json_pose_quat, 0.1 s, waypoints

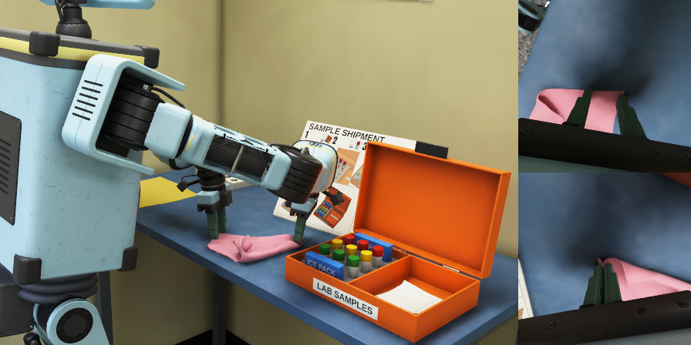R 525 -165 26, -7 12 -99, -85 -53 0, 3. L 400 13 14, 6 -11 -99, 90 43 0, 37. Base. Camera -535 -1215 636, 63 72 -28, 76 -65 2
{"right": {"position": [0.525, -0.165, 0.026], "rotation": [0.036, -0.872, 0.484, 0.061], "gripper": 0.003}, "left": {"position": [0.400, 0.013, 0.014], "rotation": [0.054, 0.531, 0.845, -0.032], "gripper": 0.037}, "base": [0.000, 0.000, 0.000]}

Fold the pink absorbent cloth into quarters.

{"right": {"rotation": [0.035, -0.870, 0.487, 0.059]}, "left": {"position": [0.400, 0.013, 0.013], "rotation": [0.053, 0.533, 0.844, -0.032]}}
